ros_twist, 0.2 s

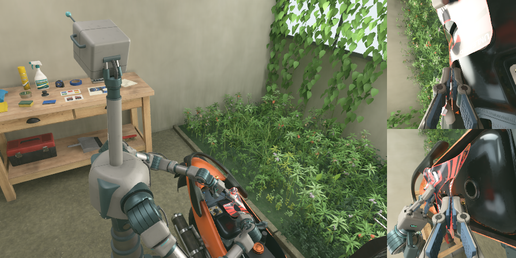R 574 -168 240, 39 80 -45, -19 -41 -89, 1. L 603 -52 239, 61 -52 -60, -54 28 -79, 1. Base. Camera -150 -883 1332, 43 74 -51, 87 -48 4

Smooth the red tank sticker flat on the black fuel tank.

right_twist: {linear: {x: 0.000, y: 0.000, z: 0.000}, angular: {x: 0.00, y: 0.00, z: 0.00}}
right_gripper: {position: 0.000}
left_twist: {linear: {x: 0.000, y: 0.000, z: 0.000}, angular: {x: 0.00, y: 0.00, z: 0.00}}
left_gripper: {position: 0.000}
cmd_vel: {linear: {x: 0.000, y: 0.000}, angular: {z: 0.00}}
